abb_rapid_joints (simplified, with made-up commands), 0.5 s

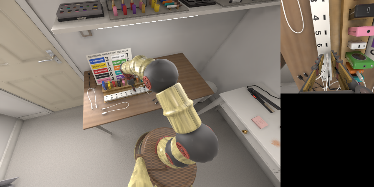R joints -31 10 46 75 -12 52 113, 547 257 73, 4 -16 -99, 97 26 0, 27. Torso joints 131. Base. Camera 45 195 826, 51 0 -86, 1 -100 0
MoveAbsJ [-30.8,9.8,46.3,75.4,-11.7,51.6,113.4], v10, fine, tool0;
g_MoveTo 26.6;
Set_torso [130.9];
Set_base [0.0,0.0,0.0];

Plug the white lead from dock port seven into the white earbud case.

MoveAbsJ [-34.7,10.8,44.4,73.6,-10.9,54.8,116.3], v100, fine, tool0;
